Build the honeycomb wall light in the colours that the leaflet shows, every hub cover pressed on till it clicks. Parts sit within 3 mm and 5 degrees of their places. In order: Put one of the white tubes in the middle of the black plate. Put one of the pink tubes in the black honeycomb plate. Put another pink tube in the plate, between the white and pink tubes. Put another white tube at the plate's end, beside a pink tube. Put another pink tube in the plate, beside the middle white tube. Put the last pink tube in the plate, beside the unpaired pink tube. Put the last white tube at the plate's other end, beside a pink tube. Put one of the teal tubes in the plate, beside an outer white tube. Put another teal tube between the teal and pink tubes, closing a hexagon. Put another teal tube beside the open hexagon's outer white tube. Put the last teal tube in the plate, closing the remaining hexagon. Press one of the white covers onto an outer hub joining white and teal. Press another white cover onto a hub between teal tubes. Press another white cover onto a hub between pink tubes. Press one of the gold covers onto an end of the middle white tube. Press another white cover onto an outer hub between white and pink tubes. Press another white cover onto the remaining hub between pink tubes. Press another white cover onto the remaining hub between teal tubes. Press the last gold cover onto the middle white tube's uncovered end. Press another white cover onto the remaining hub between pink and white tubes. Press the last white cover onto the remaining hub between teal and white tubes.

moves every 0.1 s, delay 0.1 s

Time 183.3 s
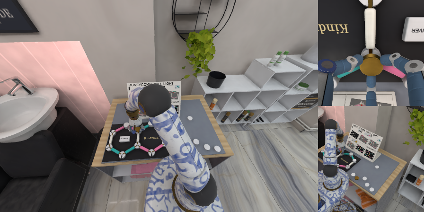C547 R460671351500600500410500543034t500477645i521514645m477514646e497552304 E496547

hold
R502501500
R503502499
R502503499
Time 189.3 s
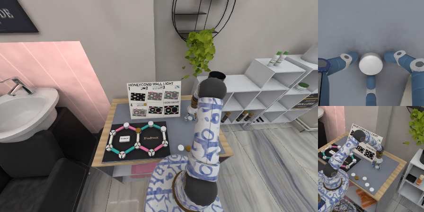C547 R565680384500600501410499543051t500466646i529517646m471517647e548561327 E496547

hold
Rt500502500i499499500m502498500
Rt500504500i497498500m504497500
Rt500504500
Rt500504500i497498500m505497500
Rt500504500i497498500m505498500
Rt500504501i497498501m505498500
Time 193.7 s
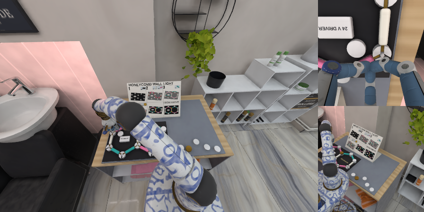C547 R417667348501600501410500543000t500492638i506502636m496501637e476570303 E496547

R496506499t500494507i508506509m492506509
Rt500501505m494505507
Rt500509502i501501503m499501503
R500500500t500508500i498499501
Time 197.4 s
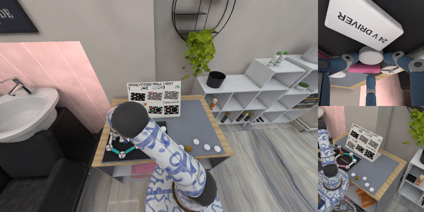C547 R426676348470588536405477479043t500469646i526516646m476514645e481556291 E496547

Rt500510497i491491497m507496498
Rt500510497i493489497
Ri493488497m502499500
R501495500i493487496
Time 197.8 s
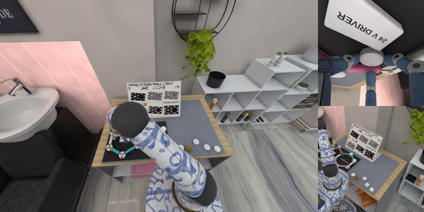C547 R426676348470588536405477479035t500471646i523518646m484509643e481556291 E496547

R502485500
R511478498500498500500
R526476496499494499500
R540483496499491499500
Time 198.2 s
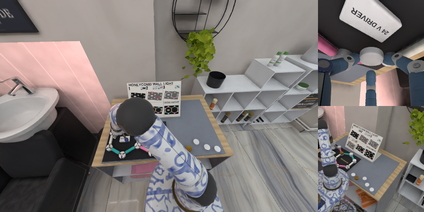C547 R429669347470588535406477476035t500471646i524517646m485509643e486552291 E496547

R549492495499487499500i493486496
R553498493499485499500
R555500493499484500500
R554500493499484500500
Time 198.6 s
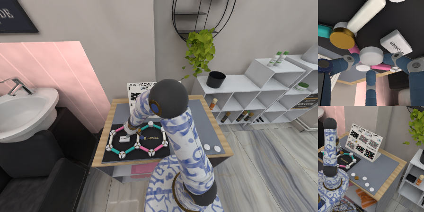C547 R451666344464589528412478458035t500471646i525516646m485509643e506543297 E496547

R551500494500485500500
R548502494500486500500
R546504494500488501500
R538508496500491501500
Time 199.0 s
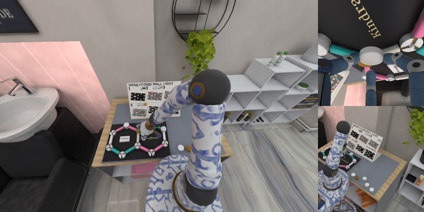C547 R473666341459589520423478440035t500471646i525516646m485509643e532541305 E496547

R523514497499494501500
R512515499499497500500
R505509500
R501502499
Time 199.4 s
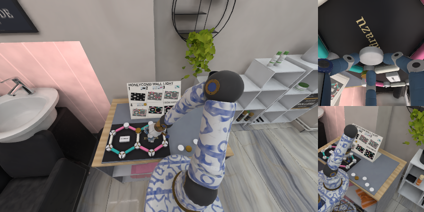C547 R482671340456588516428477434035t500471646i525516646m485509643e545544309 E496547

hold
hold
R500500500
R500502500
R500503500
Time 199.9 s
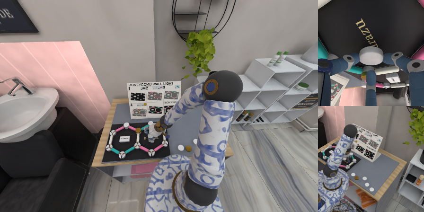C547 R482671340457589516428477434035t500471646i525516646m485509643e543545310 E496547

R500504500
R500505500
R500506500
R500505500
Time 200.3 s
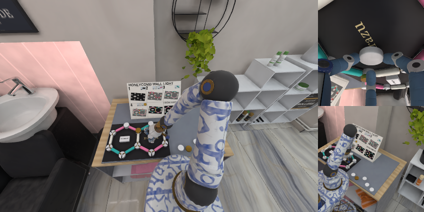C547 R482674340457589516428477434035t500471646i525516646m485509643e541545312 E496547

R500505500i492486495
R500504500
R500502500
hold
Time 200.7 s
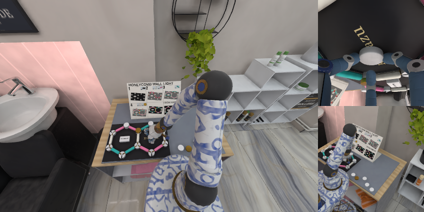C547 R482676340457589516428477434035t500470646i526516646m485509643e539546313 E496547

hold
Rt500506499i494493498
Rt500501500i499499500
Rt500499500i501500500m499500500
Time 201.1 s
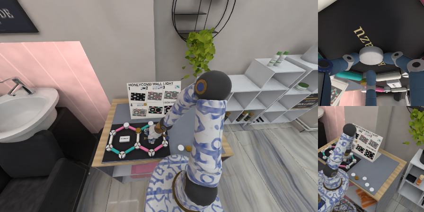C547 R482676340457589516428477434036t500470647i526516647m485509643e539546313 E496547

Rt500499499i501500499m498501500
Rt500498499i502500499m497502500
Rt500498500i502501500
Rt500493500i506503500m490506502
Rm488507503
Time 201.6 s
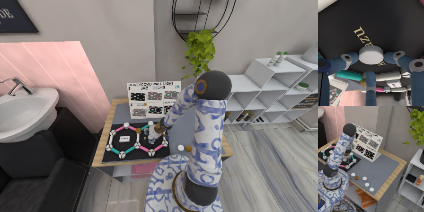C547 R482676340457589516428477434044t500467646i529518646m481511643e539546313 E496547

Rt500493500i504501500m488507503
Rt500495501m492505502
R500497500t500495501i502500501
R500489500m497501501
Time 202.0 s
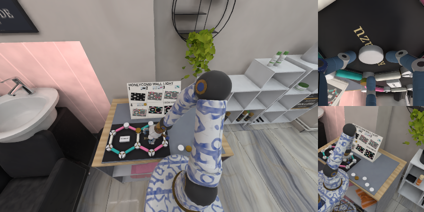C547 R482675340457589516428477434058t500462646i532519646m470518646e539546312 E496547

R500483500499500497500t500500501
R500484500496502491500t500503500
R499487501493503485500i499500500
R499488501491503482500m500501500
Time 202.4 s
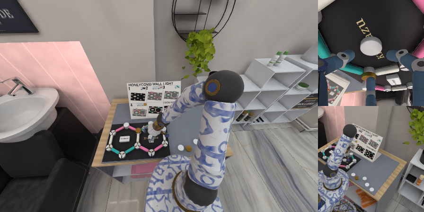C547 R483669340469594512424483437060t500461647i533519647m468518647e544544308 E496547

R501490499492504482500t500501500
R502495498493503484500
R503500498494502486500
R503506499496502490500
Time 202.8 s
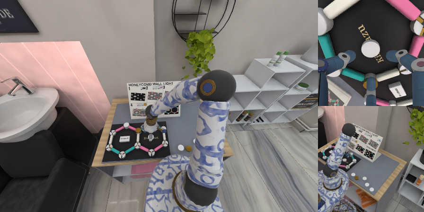C547 R484666340491600503419495442059t500462647i533519647m468519647e540544310 E496547

R502508500498502494500
R501505500
R501501500500500499500
hold
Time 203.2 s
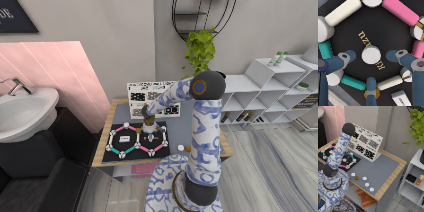C547 R485669339499600500417500444059t500462647i533519647m468519647e535547313 E496547

hold
R499505500t500504500i497498500m503498500
R499511500t500504499i495497499m504497499
R499513500t500502500i498498500m502499500
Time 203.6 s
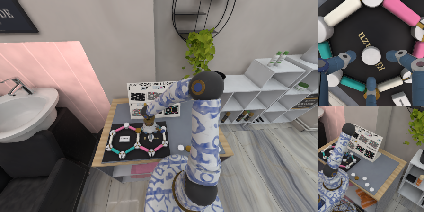C547 R485671339500600501418500443054t500465647i531518647m470518647e534548315 E496547

R500513500t500503499i496498499m503498499
R500511500t500506499i493495498m507496498
R500510500t500501500i501500500m500500501
R500508500i502501501m498501501
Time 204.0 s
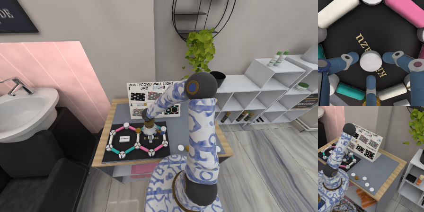C547 R485676339500600500418500443044t500469646i526515646m474515645e532550318 E496547

R500505500t500497501
R500502500
hold
Ri501501500
hold
Rt500503500i498499500m502498500
Rt500505500i496498500m504497500
Rt500505500
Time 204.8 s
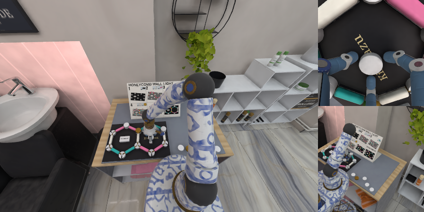C547 R485678339500600500418500443049t500468647i529516646m472516647e532551319 E496547

Rt500505500i496498500m505498500
Rt500505500i496498500m505498500
Rt500505500i496498500m505498500
Rt500501500i495497500m500499500
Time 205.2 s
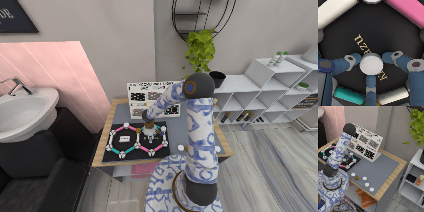C547 R485678339500600500418500443040t500474647i526515647m476514647e532551319 E496547

Rt500499500i498499500
R500501500500500500500t500506498i493496497m507495497
Rt500512496i487493495m514492494
Rt500516494i483490493m519490492
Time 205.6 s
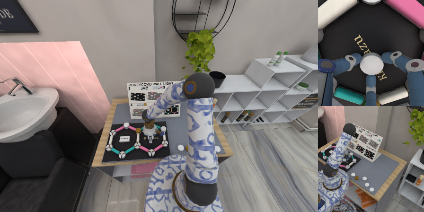C547 R485678339500600500418500443039t500474647i525514647m476514647e532551319 E496547

Ri484491493
Rt500509496i489493495m512493495
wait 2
R500491500t500516493i480489491m520488490
R498481500t500525488i470483483m530483482
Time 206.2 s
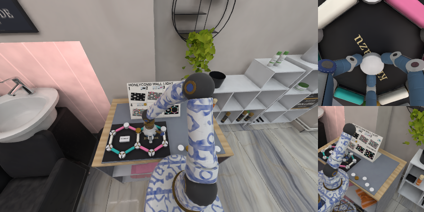C547 R485677339500600500418500443036t500475646i524514646m478513646e532551319 E496547

R488474501500504500500t500527486i468482480m532481479
R476472503499510500500
R464481504499515500500t500529484i464479476m535479475
R455493505500518500500t500532481i461477471m538477470
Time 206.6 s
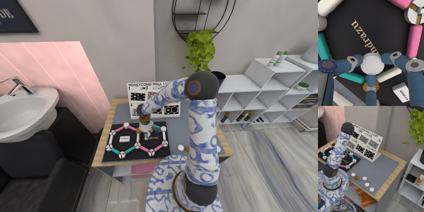C547 R477666340500600500412500452034t500477646i524514646m479513646e532547314 E496547

R450498505500520500500t500535478i458476466m541476465
R452500505500522500500
R452500505501523501500
R452500505501523501500t500534479i458475466
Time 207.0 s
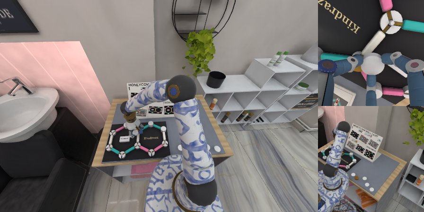C547 R456665342501600500401501483034t500477645i524514646m479513646e517552318 E496547

R453500505500523500500
R452500505500523501500
R451499505501521501500
R452499505501520501500
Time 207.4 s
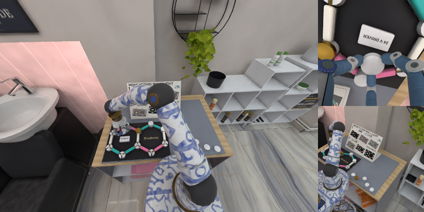C547 R431665345501600500402501522034t500477645i524514646m479513646e498563318 E496547

R456502505501517501500
R463504504500512501500
R474508503500508501500
R485512503501504500500
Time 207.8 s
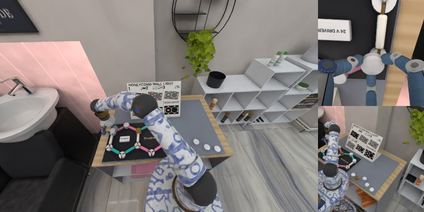C547 R416667346500600499409501540034t500477645i524514646m479513646e487572318 E496547

R494508501t500532481i460476469m540478468
R498503500501500501500t500526486i466479477m535481476
Rt500524488i468480480m532482479
hold
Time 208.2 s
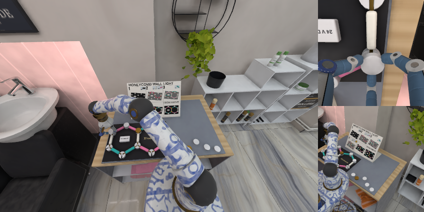C547 R413670346500600500410500543034t500477645i524514646m479513646e483577317 E496547

hold
R501501501
R502504503
R502506502
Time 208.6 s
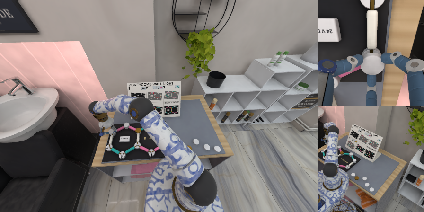C547 R414671347500600500409500542034t500477646i524513646m479513646e483577318 E496547

R501506501
R500505500
R500505500
R500505500
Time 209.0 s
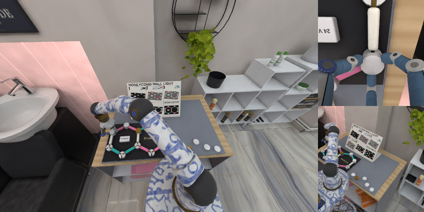C547 R414673347500600500409500542034t500477646i524513646m479513646e483578318 E496547

R500505500i467482479
R500506500t500528484i463480475m535480475
R500508500t500532482i460478471m538478471
R500510500t500534479i457476466m541476466
